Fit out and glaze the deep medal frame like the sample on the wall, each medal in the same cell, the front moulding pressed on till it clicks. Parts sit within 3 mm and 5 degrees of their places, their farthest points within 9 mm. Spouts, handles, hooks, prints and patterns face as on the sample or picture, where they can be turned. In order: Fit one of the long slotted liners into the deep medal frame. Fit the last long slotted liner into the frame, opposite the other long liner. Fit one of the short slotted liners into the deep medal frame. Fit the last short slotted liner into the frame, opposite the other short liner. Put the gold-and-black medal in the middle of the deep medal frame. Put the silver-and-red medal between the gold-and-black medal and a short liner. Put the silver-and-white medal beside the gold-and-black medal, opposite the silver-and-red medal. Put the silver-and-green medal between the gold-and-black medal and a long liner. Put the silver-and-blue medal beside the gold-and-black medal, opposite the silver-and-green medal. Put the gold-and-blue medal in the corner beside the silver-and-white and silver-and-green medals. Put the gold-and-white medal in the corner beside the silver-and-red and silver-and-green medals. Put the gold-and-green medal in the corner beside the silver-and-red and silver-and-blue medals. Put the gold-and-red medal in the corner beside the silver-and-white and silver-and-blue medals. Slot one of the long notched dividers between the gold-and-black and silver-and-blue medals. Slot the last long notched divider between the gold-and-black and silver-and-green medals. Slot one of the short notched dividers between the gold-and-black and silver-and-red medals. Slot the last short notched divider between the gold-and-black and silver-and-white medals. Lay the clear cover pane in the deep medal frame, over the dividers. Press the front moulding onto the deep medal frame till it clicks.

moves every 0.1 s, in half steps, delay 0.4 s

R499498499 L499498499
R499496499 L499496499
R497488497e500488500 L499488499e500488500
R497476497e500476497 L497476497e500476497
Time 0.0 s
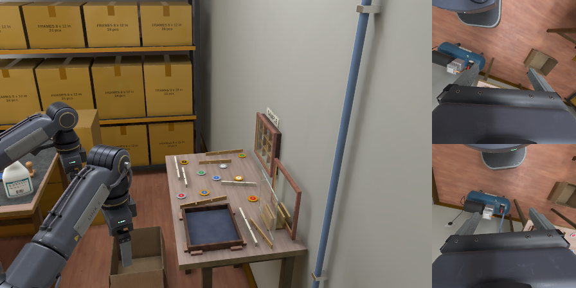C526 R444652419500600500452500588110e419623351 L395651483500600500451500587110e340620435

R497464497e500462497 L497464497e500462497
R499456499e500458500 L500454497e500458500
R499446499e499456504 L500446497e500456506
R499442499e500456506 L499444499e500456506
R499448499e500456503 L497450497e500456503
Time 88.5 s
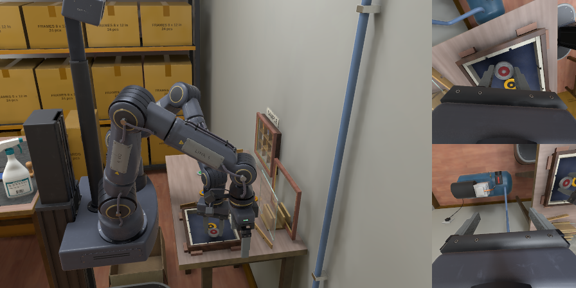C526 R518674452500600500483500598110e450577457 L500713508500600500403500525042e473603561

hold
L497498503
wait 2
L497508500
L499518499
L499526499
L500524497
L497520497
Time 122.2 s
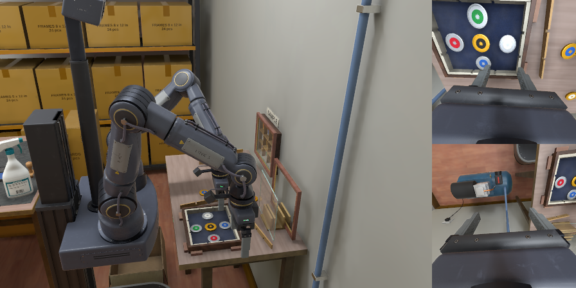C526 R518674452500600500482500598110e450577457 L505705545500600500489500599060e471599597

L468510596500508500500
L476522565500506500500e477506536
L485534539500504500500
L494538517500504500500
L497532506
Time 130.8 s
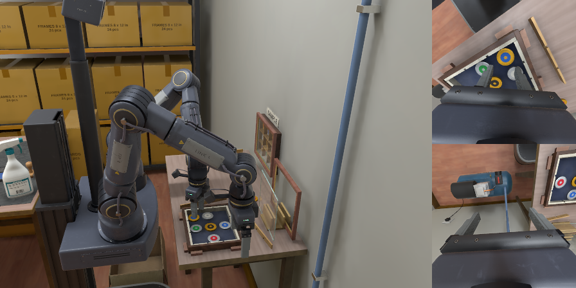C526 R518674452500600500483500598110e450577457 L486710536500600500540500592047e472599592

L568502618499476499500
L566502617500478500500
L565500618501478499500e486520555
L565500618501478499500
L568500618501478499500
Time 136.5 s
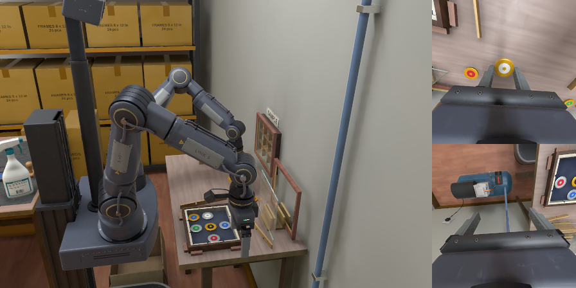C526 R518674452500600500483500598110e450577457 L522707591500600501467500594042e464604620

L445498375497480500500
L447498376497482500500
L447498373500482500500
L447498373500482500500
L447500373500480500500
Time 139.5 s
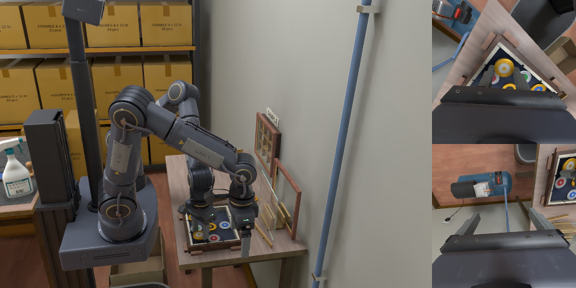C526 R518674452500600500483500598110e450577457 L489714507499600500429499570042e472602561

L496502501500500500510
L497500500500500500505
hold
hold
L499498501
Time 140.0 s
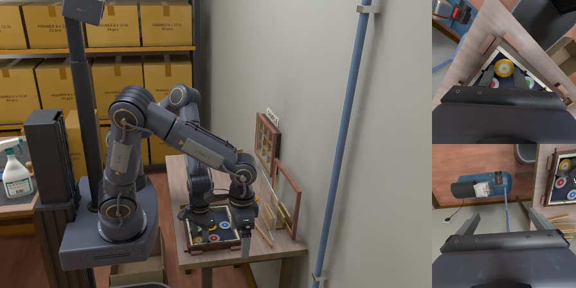C526 R518674452500600500483500598110e450577457 L488720506500600500429500570042e473604558

hold
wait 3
L501484507
L507468513
L511450517
L514440523501500499513
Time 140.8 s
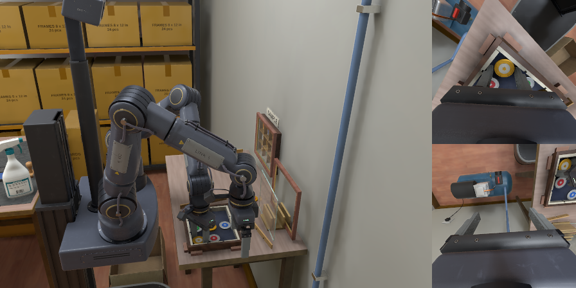C526 R518674452500600500483500598110e450577457 L488720506500600500429500570047e473604558

L519444548e488470556
L523456578501502499500e489472572
L531476612503502497500e489476586
L535490628e487482588
L536500632503502497500e487488588
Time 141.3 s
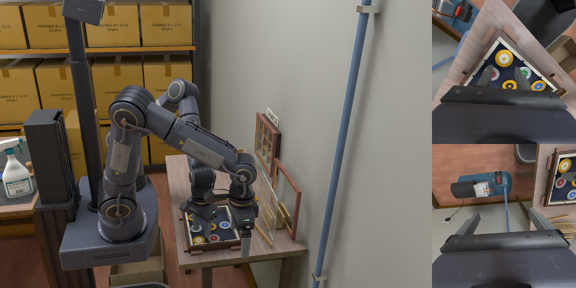C526 R518674452500600500483500598110e450577457 L490712509500600500429500570047e471599564

L538500633503502497500e485492585
L538500636504502496500e480494583
L536500635
L538498633503500497500
L539498638503500497500
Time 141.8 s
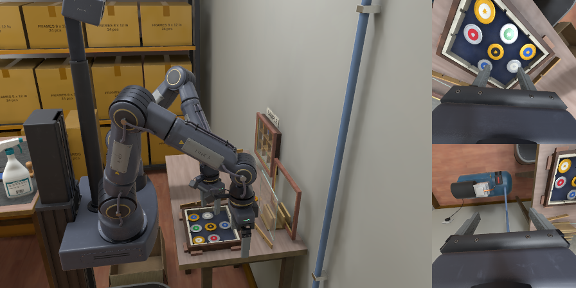C526 R518674452500600500482500598110e450577457 L498705536502600502430500571060e467593585

L539498638504502496500
L539500635
L538500633503502497500
L539500638503502497500e485520559
L536500632504502496500e486524555
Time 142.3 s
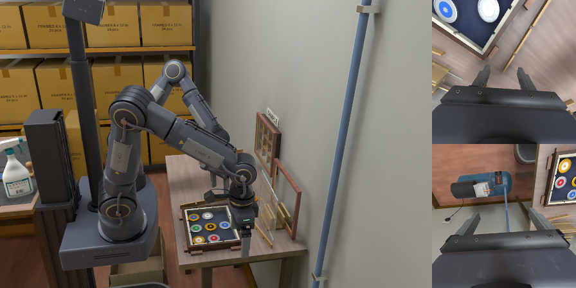C526 R518674452500600500483500598110e450577457 L508705571505600504431500572060e461593605

L539500635
L538498633503502497500
L539498635504502496500
L538500633
L538500631503502497500
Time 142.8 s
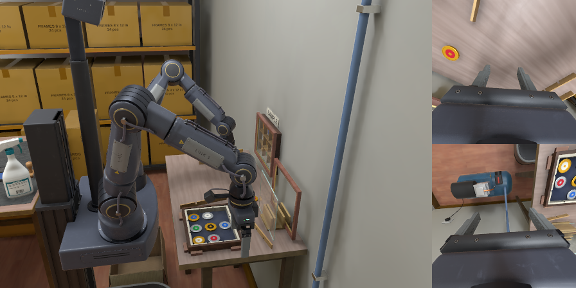C526 R518674452500600500483500598110e450577457 L518705606507600506432500573060e456597620

L539498638504502496500
L539498632e511560540
L536500624504500496500
L531506612
L523518581503502497500
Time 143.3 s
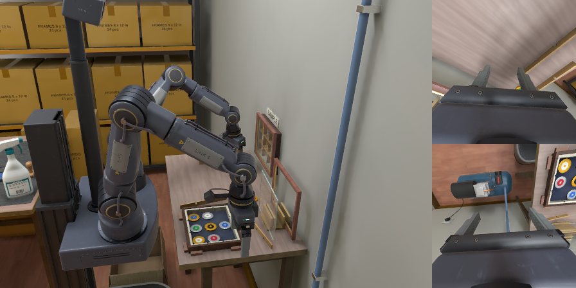C526 R518674452500600500483500598110e450577457 L527706641509599508433500574060e455606631

L515532550503502497500
L507538521
L503534509
L500520500
hold
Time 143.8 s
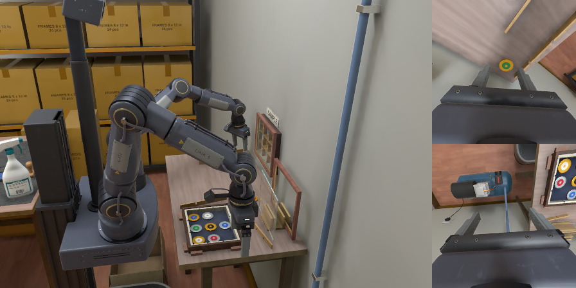C526 R518674452500600500483500598110e450577457 L536707671512599510434500575060e460622639

hold
hold
hold
hold
L500496497
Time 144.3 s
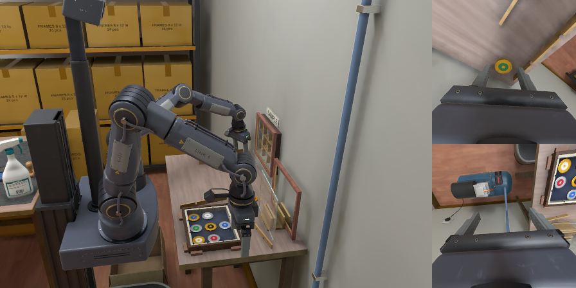C526 R518674452500600500483500598110e450577457 L537715674513599511434500575060e462627640

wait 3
L500510497
L503522497
L501530499
L500528500
L497518500
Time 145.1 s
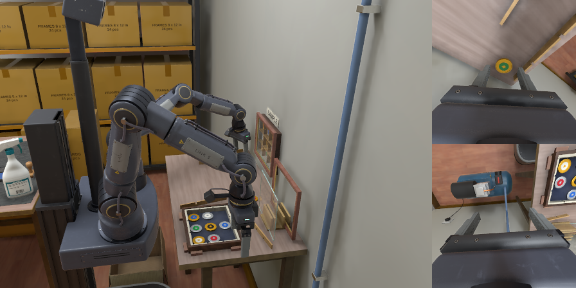C526 R518674452500600500483500598110e450577457 L537714674513599511434500575060e462627640

hold
hold
L499498499501502499460
L499498499501502499460
L499498499500500500460
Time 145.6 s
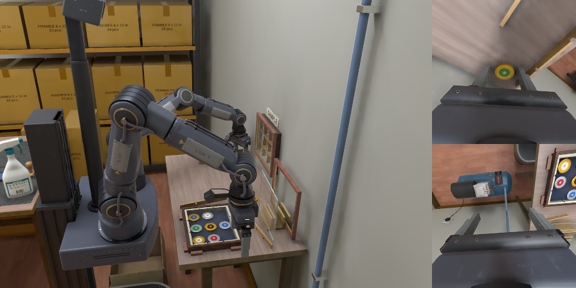C526 R518674452500600500483500598110e450577457 L538721673513599511434500575060e463631640

hold
L499498499499500499460
L499498499499500499460
L499498499500500500490
L499498499500500500490
L499498499500500500490
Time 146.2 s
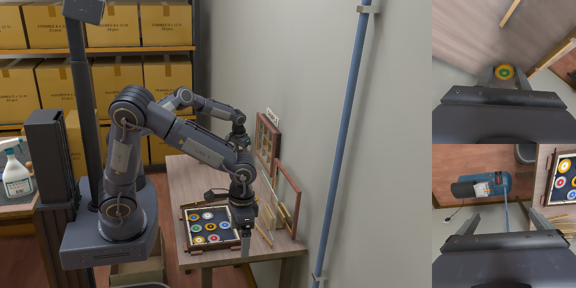C526 R518674452500600500483500598110e450577457 L537721673513598512435500576043e463631640

hold
hold
hold
hold
hold
L497482500
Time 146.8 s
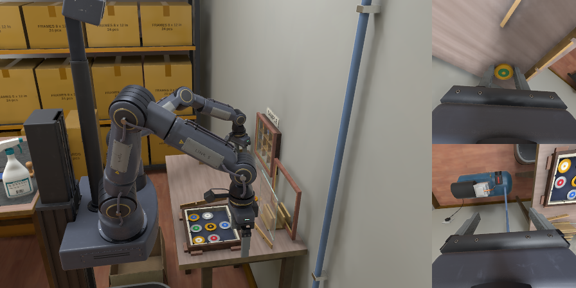C526 R518674452500600500483500598110e450577457 L538721673513598511435500576042e463631640

L499464499
L499440496501504499500
L496432484500510500500
L488444445500518500500e476446493
L480474399500522500500e476440487
L476490370500526500500e479438478
L476494364500526500500e488446473
L475498360499526501500
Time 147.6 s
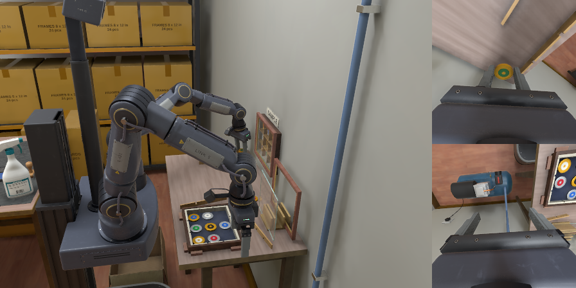C526 R518674452500600500483500598110e450577457 L538713673514598511436500577042e461624639

L474498361499526501500
L474498361500526500500
L475498360500526500500
L475498365500526500500
L475498365499526501500e516484462
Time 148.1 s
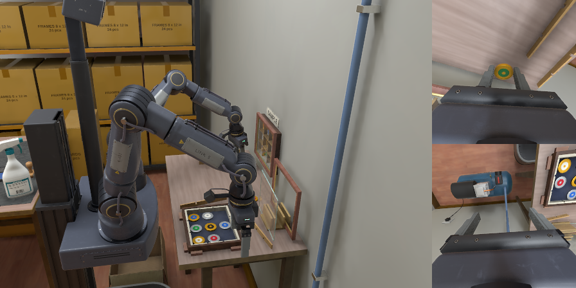C526 R518674452500600500483500598110e450577457 L533707641516598508455500590042e456609633

L475498362499526501500e519488462
L475498362499526501500
L475498362500526500500
L474498364499526499500
L474500361499526499500
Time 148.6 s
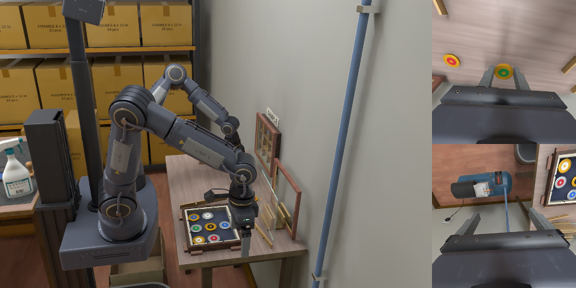C526 R518674452500600500483500598110e450577457 L527707606517598504477500597042e458601623

L475498362500526500500e533504440
L475498365500526500500
L474498367499526501500
L474498364497526500500
L475498362499526499500
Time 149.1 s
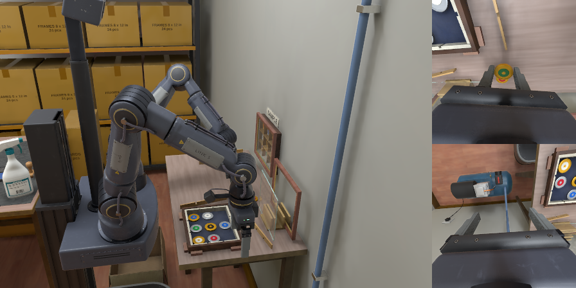C526 R518674452500600500483500598110e450577457 L521707570518598500501500600042e465598608

L476498370500526500500e528522423
L476498375500524500500e525526425
L479504398499520499500e519526437
L483512425499518499500
L491520462500512500500
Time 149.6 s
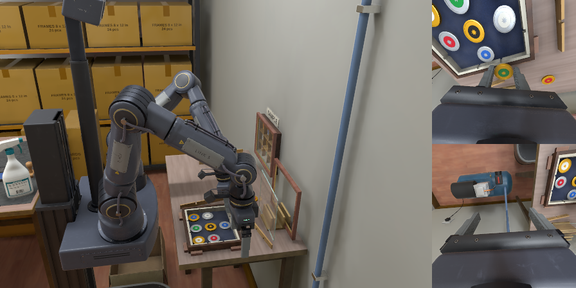C526 R518674452500600500483500598110e450577457 L516707538517599496521500598042e474601590

L496524484500508500500
L499516499
L499506501499502499500
hold
hold
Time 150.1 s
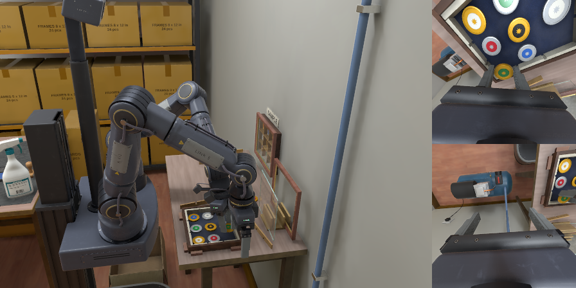C526 R518674451500600500483500598110e450577457 L512710511516599493540500592042e479607575

hold
hold
L499498504
L497498506
hold
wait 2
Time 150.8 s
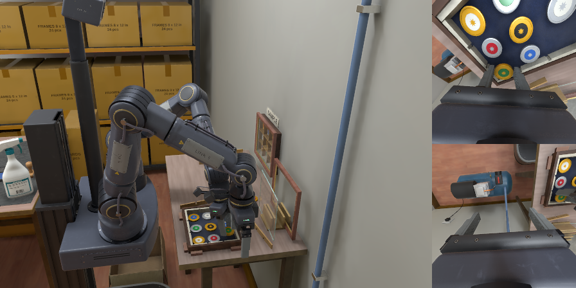C526 R518674452500600500483500598110e450577457 L512712511516598493542500591042e479608574

L499508501
L500518500
L501526499
L501526499
L500520500
L500514500
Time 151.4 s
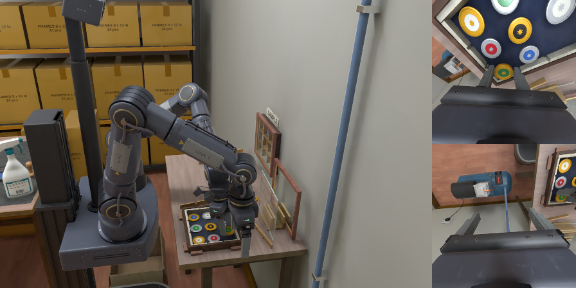C526 R518674452500600500483500598110e450577457 L512713511516598493542500591042e479608574

hold
L499502501500500500510
L499498501500500500505
hold
hold
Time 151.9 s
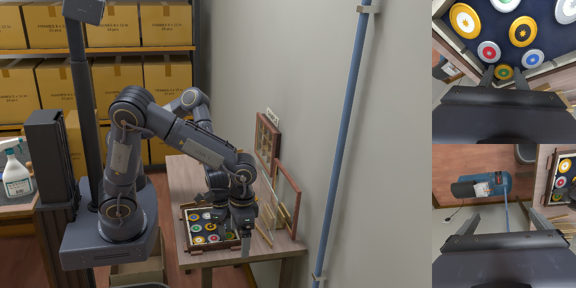C526 R518674452500600500483500598110e450577457 L513719511516598493542500591042e481611572

hold
hold
hold
hold
L491484506
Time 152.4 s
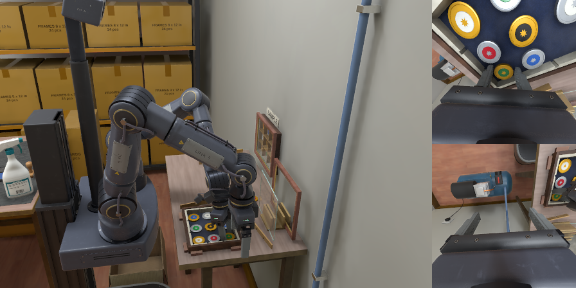C526 R518674452500600500483500598110e450577457 L513719511516598493542500591047e481612572

L486468508
L481450510
L484442518500498500513
L505444545500496500500
L530458574500494500500e490484571
L552478603500490500500
L561494617500490500500
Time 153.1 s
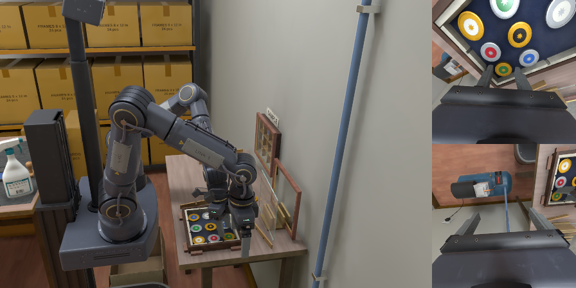C526 R518674452500600500483500598110e450577457 L511714512516598493542500591047e479608574

L560500623500492500500
L562500624500492500500
L563500623500492500500
L565500624500490500500
L562502618500490500500e496528562
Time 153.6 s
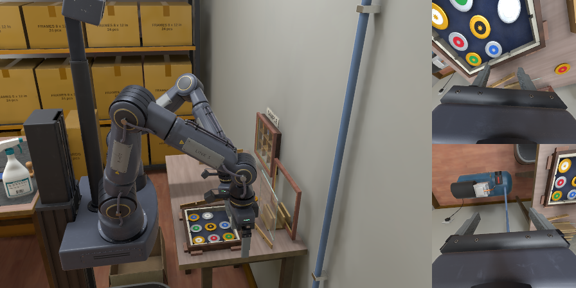C526 R518674452500600500482500598110e450577457 L521705535516598494535500594060e475603591

L552506605500492500500
L536520574501494499500
L522532548501494499500
L510538519
L504536507500498500500
